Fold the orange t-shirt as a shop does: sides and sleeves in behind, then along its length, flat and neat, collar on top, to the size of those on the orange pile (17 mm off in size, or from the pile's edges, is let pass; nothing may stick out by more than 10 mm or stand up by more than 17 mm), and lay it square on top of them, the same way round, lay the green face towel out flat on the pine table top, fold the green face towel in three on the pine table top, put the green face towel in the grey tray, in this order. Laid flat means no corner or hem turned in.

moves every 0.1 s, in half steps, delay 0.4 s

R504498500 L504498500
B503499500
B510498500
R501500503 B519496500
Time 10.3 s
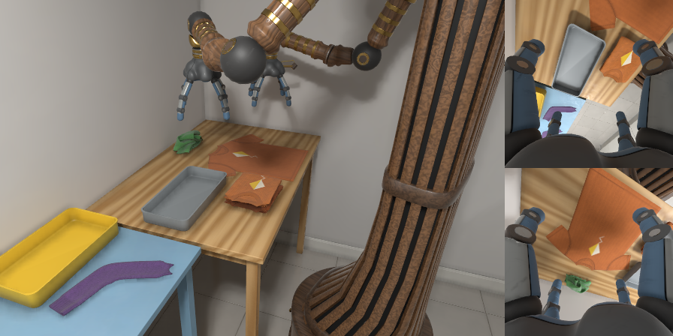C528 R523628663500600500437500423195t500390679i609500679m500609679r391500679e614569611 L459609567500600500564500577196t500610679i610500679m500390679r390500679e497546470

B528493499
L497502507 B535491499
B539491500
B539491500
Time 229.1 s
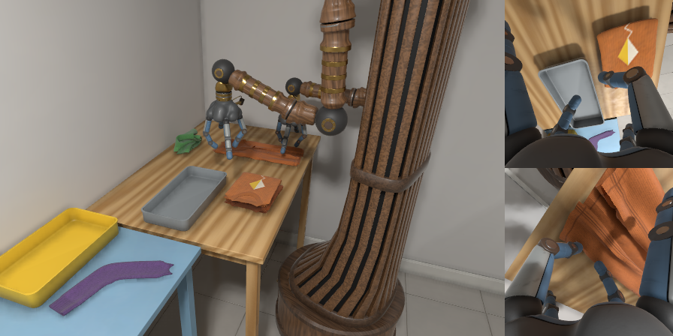C528 R552686665500600500406500534039t500470679i643500660m500529679r360500663e645608620 L477648576500600500598500518055t500537679i646500658m500463678r358500661e570609542

R500506496
R501506494
R501504494
hold
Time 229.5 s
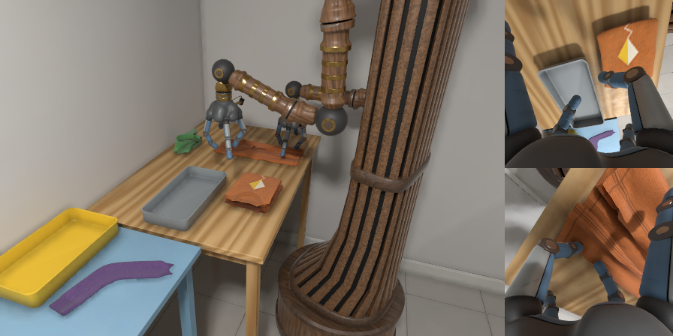C528 R552689665500600500406500534039t500470679i643500660m500529679r360500663e645608620 L477648576500600500598500518055t500537679i646500658m500463678r358500661e570609542

hold
hold
R502492501
R503484499
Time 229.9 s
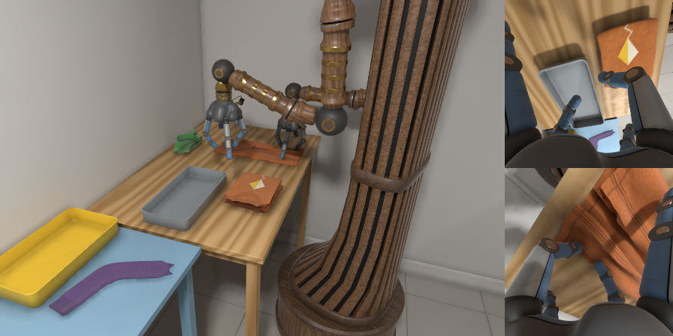C528 R551691664500600500406500534039t500470679i643500660m500529679r360500663e645608620 L477648576500600500598500518055t500537679i646500658m500463678r358500661e570609542

R503478499
R503474499
R501472498
R502474496
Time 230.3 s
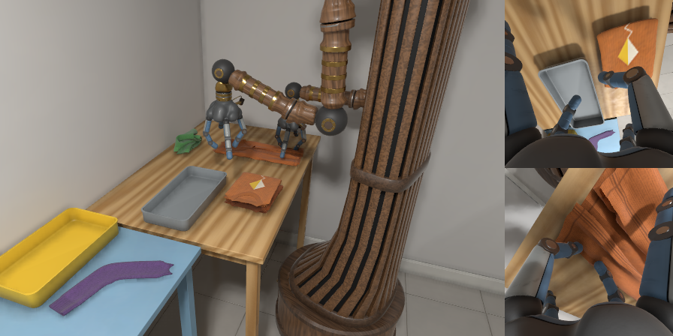C528 R551690664500600500406500534039t500470679i643500660m500529679r360500663e645608620 L477648576500600500598500518055t500537679i646500658m500463678r358500661e570609542

R504480497
R504486495
R505490489
R509494482
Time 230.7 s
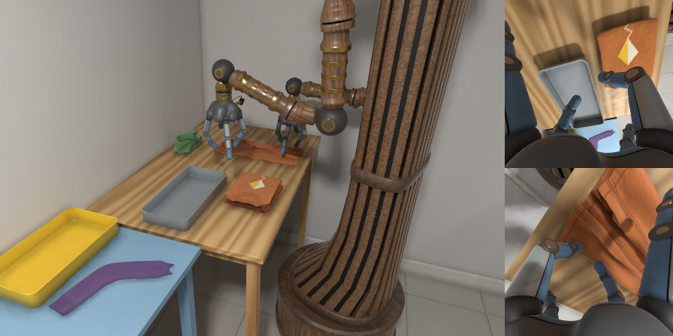C528 R551685664500600500406500534039t500470679i643500660m500529679r360500663e645608619 L477648576500600500598500518055t500537679i646500658m500463678r358500661e570609542

R515496474
R518496467
R519496460
R520496459
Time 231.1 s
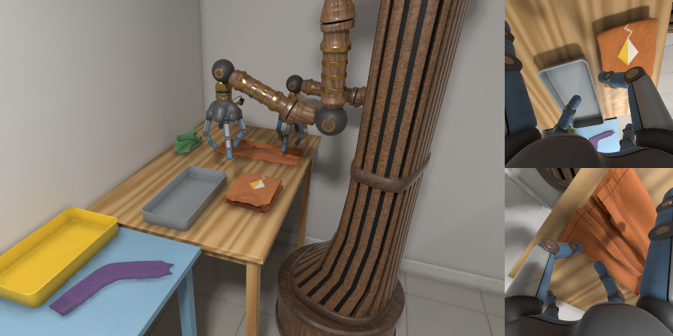C528 R552681662500600500406500534039t500470679i643500660m500529679r360500663e646608619 L477648576501600500598500518055t500537679i646500658m500463678r358500661e570609542

R522498459
R521500461
R517500464
R514498471
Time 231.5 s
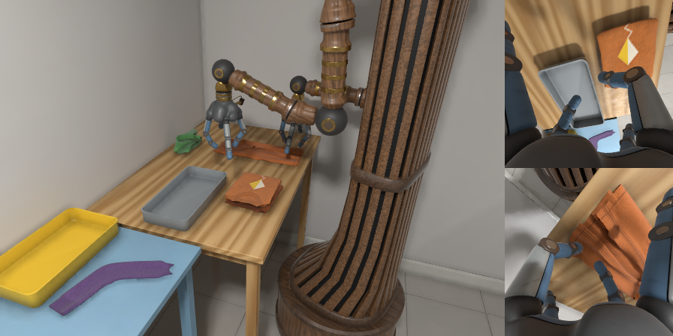C528 R556681654500600500406500534039t500470679i643500660m500529679r360500663e651607614 L477648576500600500598500518055t500537679i646500658m500463678r358500661e570609542

R510500485
R504500495
hold
hold
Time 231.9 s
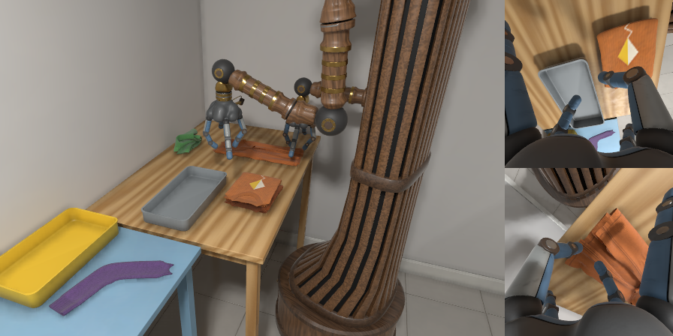C528 R559681647500600500406500534039t500470679i643500660m500529679r360500663e656605610 L477648576500600500598500518055t500537679i646500658m500463678r358500661e570609542

R503502499
R503506495
R503510493
R503514493
R505516494
R504518495
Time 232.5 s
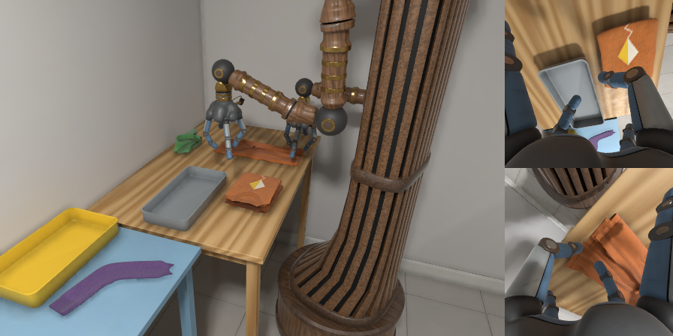C528 R560681645500600500406500534039t500470679i643500660m500529679r360500663e658604609 L477648576500600500598500518055t500537679i646500658m500463678r358500661e570609542

R504518497
R503520499
R503520499
R500518500
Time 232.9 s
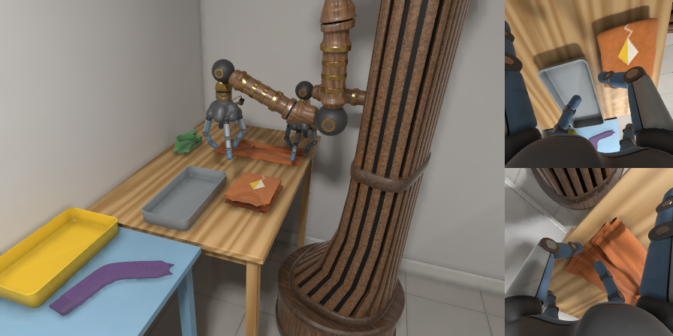C528 R561684643500600500406500534039t500470679i643500660m500529679r360500663e658604608 L477648576500600500598500518055t500537679i646500658m500463678r358500661e570609542

R502514501
R502512501
hold
hold
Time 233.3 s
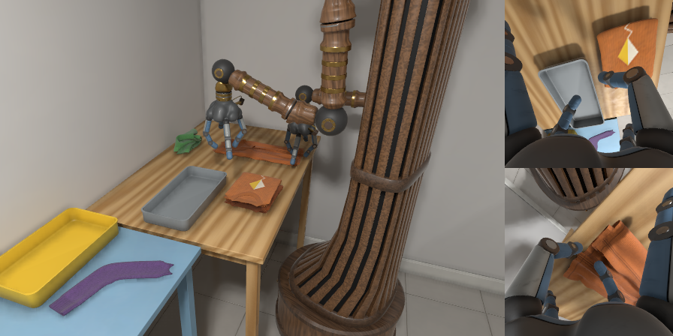C528 R561689643500600500406500534039t500470679i643500660m500529679r360500663e658604608 L477648576500600500598500518055t500537679i646500658m500463678r358500661e570609542

Rm500501500
hold
hold
R503502499
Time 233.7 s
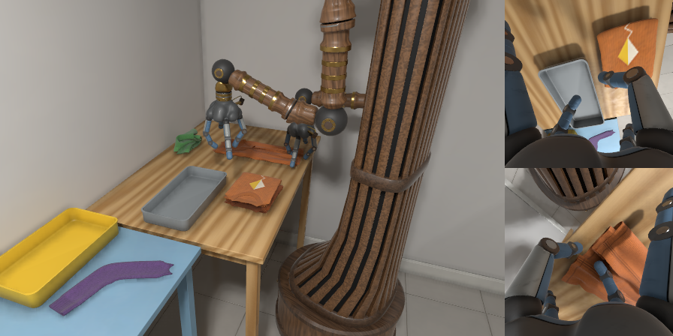C528 R561691643500600500406500534039t500470679i643500660m500529679r360500663e658604609 L477648576500600500598500518055t500537679i646500658m500463678r358500661e570609542

hold
R503502499
hold
R503502499
R503504499
hold
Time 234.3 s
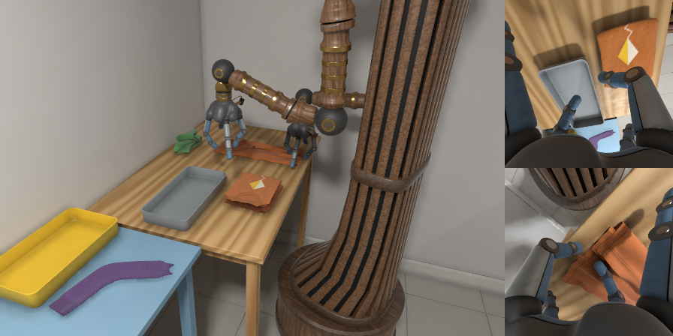C528 R561692643500600500406500534039t500470679i643500660m500529679r360500663e658604609 L477648576500600500598500518055t500537679i646500658m500463678r358500661e570609542

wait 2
Rt500505500i503500497m500496501
hold
Rt500502499m500499500
Rt500504498i503500498m500495498r495500496
Rt500508497i499500500m500490496r498500499
R503502499t500504501i503500497m500497501r495500495
Rt500502502m500499502
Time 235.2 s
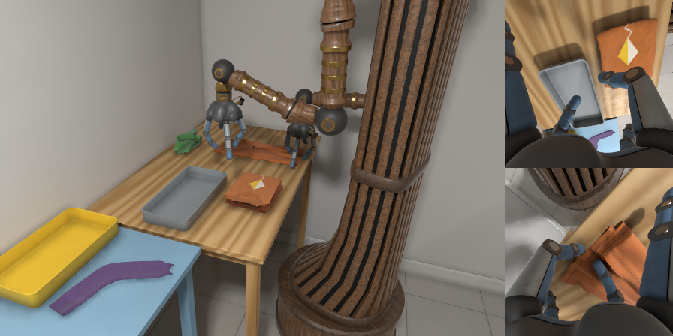C528 R561692643499600500406499534031t500475679i642500661m500525679r360500663e658604609 L477648576500600500598500518055t500537679i646500658m500463678r358500661e570609542

R502500501t500498501m500502501
R502504501t500505497i497500502m500493497r502500502
Rt500509495i492500506m500487493r506500505
Rt500510495i492500506m500486493r508500506
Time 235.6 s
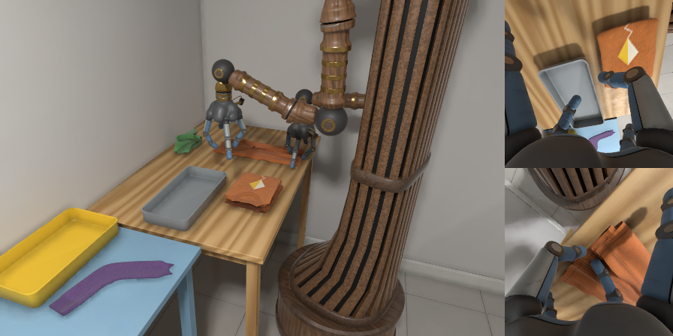C528 R561692643500600500406500534020t500480677i642500660m500519677r358500661e658604609 L477648576500600500598500518055t500537679i646500658m500463678r358500661e570609542

Ri492500506r508500506
R503500499t500502499i492500506m500496498r508500506
R503502499t500500501i492500505m500500501r508500505
R501504498t500499502i492500505m500502502r508500505
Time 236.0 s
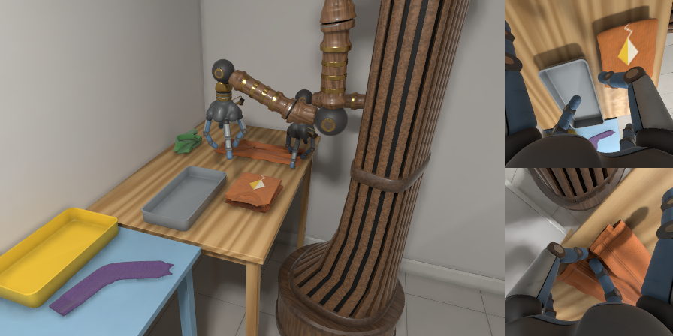C528 R561693643500600500406500534006t500487675i640500662m500512674r359500661e658604609 L477648576500600500598500518055t500537679i646500658m500463678r358500661e570609542

R500504500t500498502i492500505m500503503r508500505
R502506501t500497502i493500504m500505503r508500504
Ri494500504m500506504r506500504
Rt500499501i499500501m500501501r502500501
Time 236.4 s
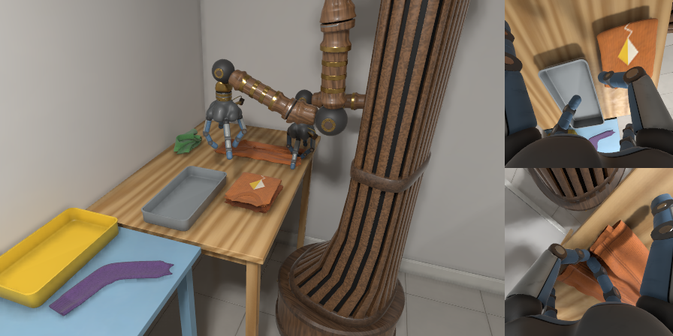C528 R561693643500600500406500534000t500489674i632500668m500507672r367500668e658604609 L477648576500600500598500518055t500537679i646500658m500463678r358500661e570609542

R502504501t500503499i499500501m500495497r501500501
Rt500504498i497500501m500493496r503500502
Rt500504498i495500502r505500503
Ri495500502r505500503
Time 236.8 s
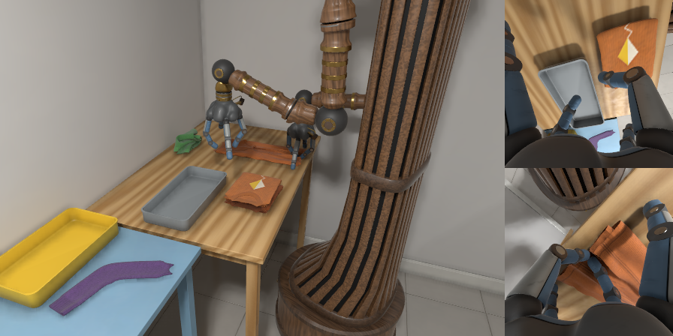C528 R561693643500600500406500534001t500489674i623500673m500509673r377500673e657604609 L477648576500600500598500518055t500537679i646500658m500463678r358500661e570609542

Ri496500502r504500502
Rr503500501
hold
hold
hold
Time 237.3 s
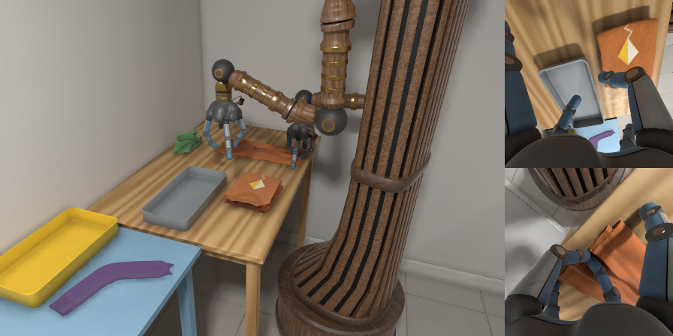C528 R561693643500600500406500534000t500490674i618500676m500508673r382500676e657604609 L477648576500600500598500518055t500537679i646500658m500463678r358500661e570609542

R502498501
R500494500
R501490498
R501486498
R500484500t500503499
R500482500
R500482500m500496498
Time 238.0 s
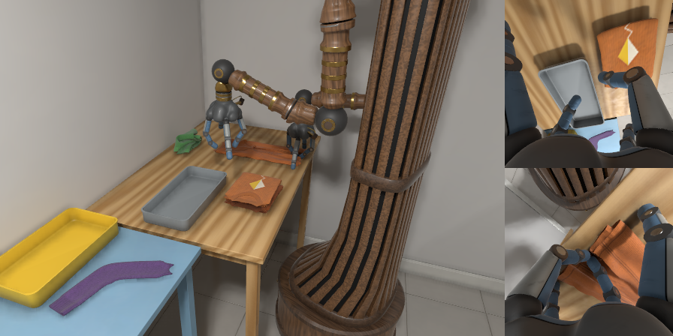C528 R561693643500600500406500534000t500490674i616500677m500507672r383500677e657604609 L477648576501600500598500518055t500537679i646500658m500463678r358500661e570609542

R500482500
R500484500t500504498m500495498
R500484500
R500486500
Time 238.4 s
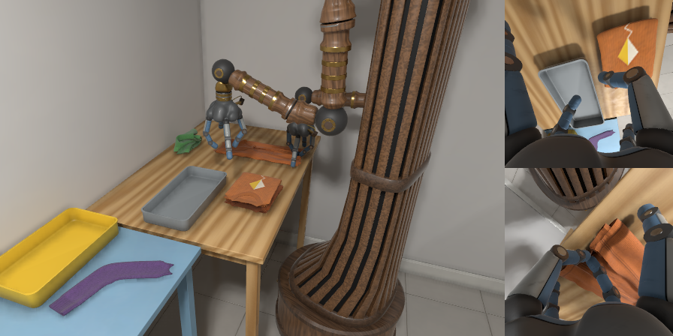C528 R560690643500600500406500534000t500491674i616500677m500506672r384500677e658604609 L477648576500600500598500518055t500537679i646500658m500463678r358500661e570609542

R500490500m500494497
Rt500505497
Rt500495504i530500481m500509506r470500481
Rt500498504m500506506
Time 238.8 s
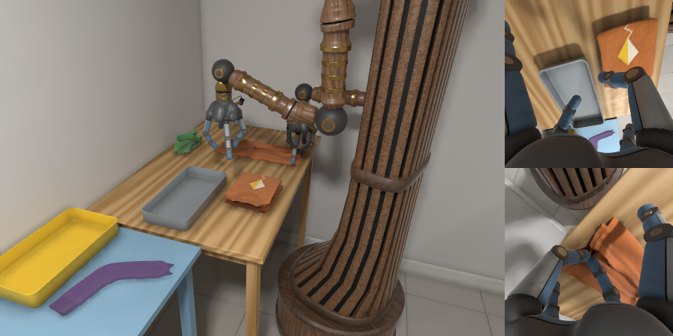C528 R560686643500600500406500534000t500491675i616500677m500506673r384500677e658604609 L477648576500600500598500518055t500537679i646500658m500463678r358500661e570609542

Rt500500503m500504505
Rt500504501m500498502
Rt500505500m500495500
R500498500t500496500m500503500
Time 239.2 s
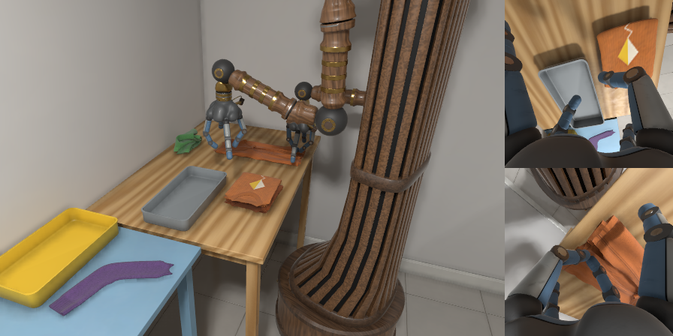C528 R560684643500600500406500534000t500490676i623500674m500507674r377500674e658604609 L477648576500600500598500518055t500537679i646500658m500463678r358500661e570609542

R489498504t500489500m500510500
R479498507t500482501m500515500
R471498510t500489500
R465498512
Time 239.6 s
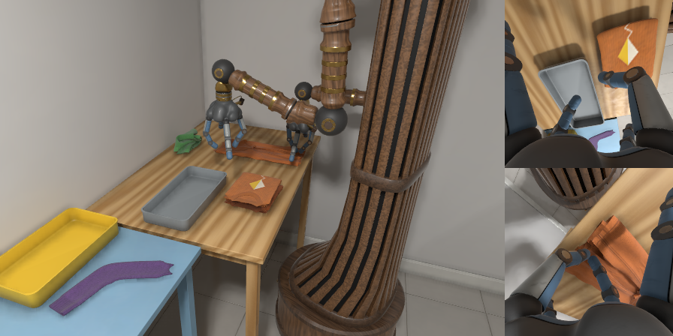C528 R560684643500600500406500534000t500491679i645500658m500510679r354500658e658604609 L477648576500600500598500518055t500537679i646500658m500463678r358500661e570609542

R463498513
R463496513
R463496511
R466498510
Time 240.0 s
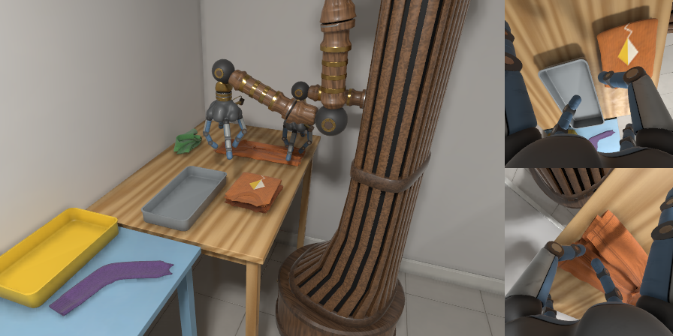C528 R555684645500600500406500534026t500476680i645500658m500522679r354500658e654606612 L477648576500600500598500518055t500537679i646500658m500463678r358500661e570609542

R471498510
R478500509
R486500506
R492502503
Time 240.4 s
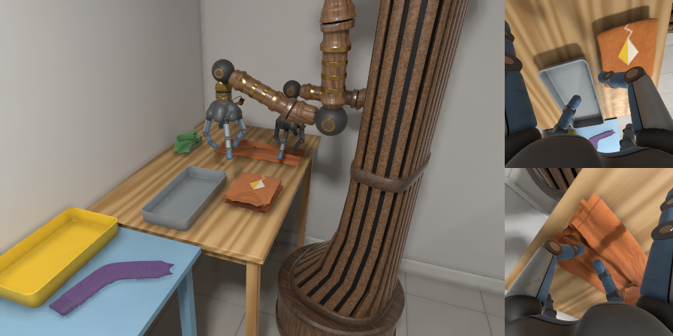C528 R546684648500600500406500534030t500475679i645500658m500525679r354500658e646608618 L477648576500600500598500518055t500537679i646500658m500463678r358500661e570609542

R496508500
R497514501
R497516501
R499518502
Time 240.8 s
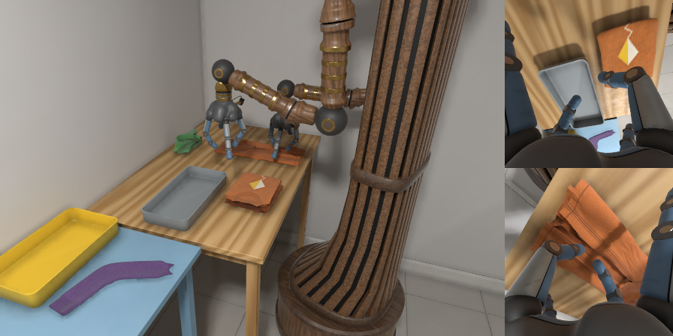C528 R541684650500600500406500534030t500475679i645500658m500525679r354500658e641609623 L477648576500600500598500518055t500537679i646500658m500463678r358500661e570609542

R499518502
R500518500
R500516500
R502512501
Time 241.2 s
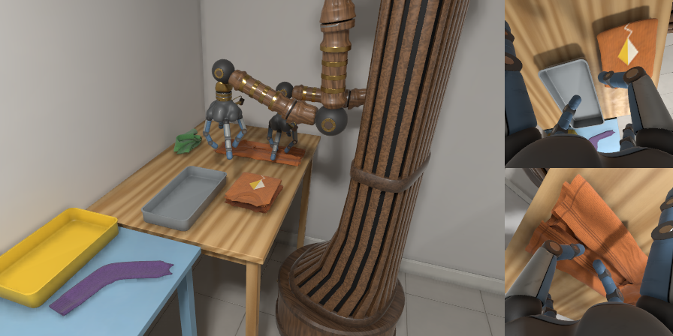C528 R539687650500600500406500534030t500475679i645500658m500525679r354500658e640609624 L477648576500600500598500518055t500537679i646500658m500463678r358500661e570609542

hold
hold
Rm499501500
R504502500
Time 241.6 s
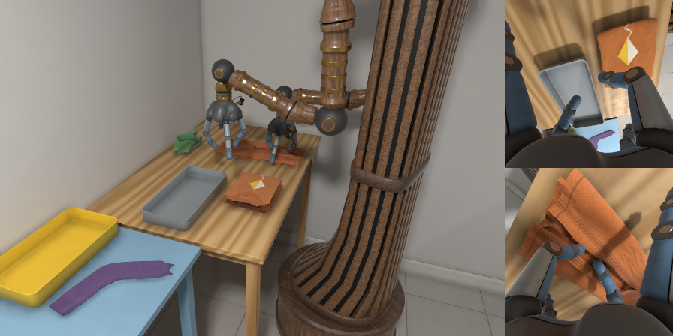C528 R539691650500600500406500534030t500475679i645500658m500525679r354500658e639609625 L477648576500600500598500518055t500537679i646500658m500463678r358500661e570609542

R507502499
R511502496
R515502496
R518502495t500498500
R519502493
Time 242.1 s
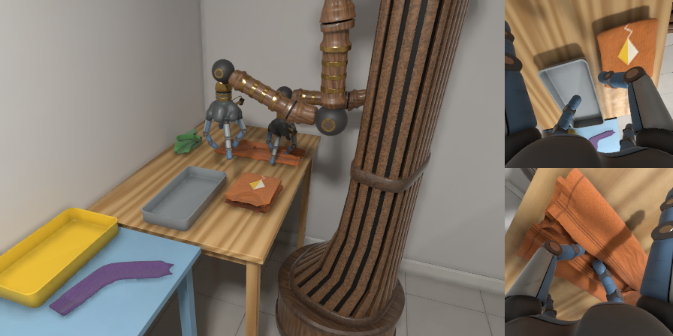C528 R539692650500600500406500534029t500476679i645500658m500524679r354500658e639609624 L477648576500600500598500518055t500537679i646500658m500463678r358500661e570609542

R520502492t500498501
R520502492t500498501
R520502492
R522502491
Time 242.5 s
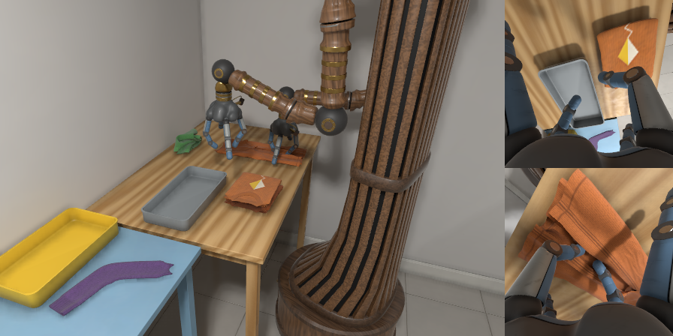C528 R542692649500600500406500534029t500476678i645500658m500525679r354500658e641609623 L477648576501600500598500518055t500537679i646500658m500463678r358500661e570609542

R524502492t500498501
R524502492
R522502491
R522502491
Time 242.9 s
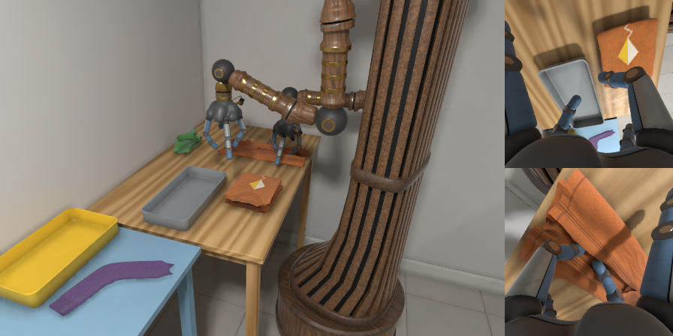C528 R545692648500600500406500534030t500476678i645500658m500525679r354500658e644608620 L477648576501600500598500518055t500537679i646500658m500463678r358500661e570609542

R521502493m500499501
R521502493
R521502493t500498502
R522502491
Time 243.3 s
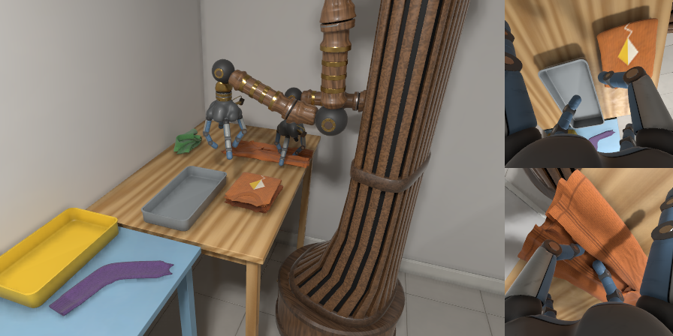C528 R549692646500600500406500534030t500475678i645500658m500525679r354500658e648607617 L477648576500600500598500518055t500537679i646500658m500463678r358500661e570609542

R520502492
R517502493t500498501m501500500
R516504494
R513504495
